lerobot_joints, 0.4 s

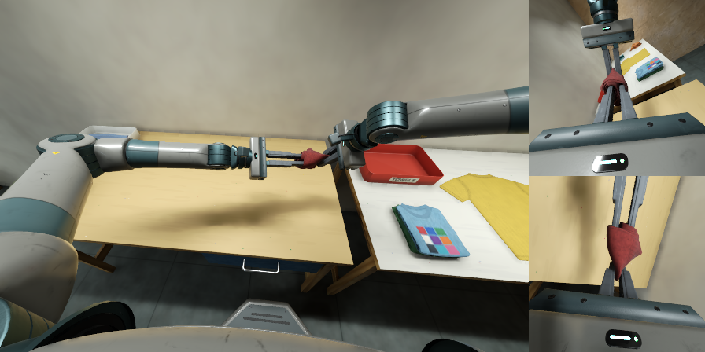R joints 112 45 -118 126 -111 52 -12, 600 -152 1047, 43 27 -86, 87 13 48, 10. L joints 77 40 -97 116 -141 1 -173, 573 -70 1071, 22 -96 -18, -87 -11 -48, 14. Torso joints 750. Base. Head 5 48. Camera 134 7 1473, 66 6 -75, 9 -100 0
{"right_j1.pos": 112.5, "right_j2.pos": 45.3, "right_j3.pos": -117.9, "right_j4.pos": 126.0, "right_j5.pos": -110.7, "right_j6.pos": 52.0, "right_j7.pos": -12.3, "right_grip.pos": 8, "left_j1.pos": 77.3, "left_j2.pos": 40.4, "left_j3.pos": -97.4, "left_j4.pos": 115.7, "left_j5.pos": -141.4, "left_j6.pos": 0.6, "left_j7.pos": -173.4, "left_grip.pos": 11, "t1.pos": 750.0, "forward.pos": 0.0, "left.pos": 0.0, "turn_left.pos": 0.0, "pan.pos": 5.1, "tilt.pos": 48.0}

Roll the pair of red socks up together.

{"right_j1.pos": 112.4, "right_j2.pos": 46.7, "right_j3.pos": -118.3, "right_j4.pos": 125.6, "right_j5.pos": -110.3, "right_j6.pos": 51.6, "right_j7.pos": -14.1, "right_grip.pos": 4, "left_j1.pos": 77.3, "left_j2.pos": 40.4, "left_j3.pos": -97.4, "left_j4.pos": 115.7, "left_j5.pos": -141.4, "left_j6.pos": 0.6, "left_j7.pos": -173.4, "left_grip.pos": 11, "t1.pos": 750.0, "forward.pos": 0.0, "left.pos": 0.1, "turn_left.pos": 0.0, "pan.pos": 5.1, "tilt.pos": 48.0}
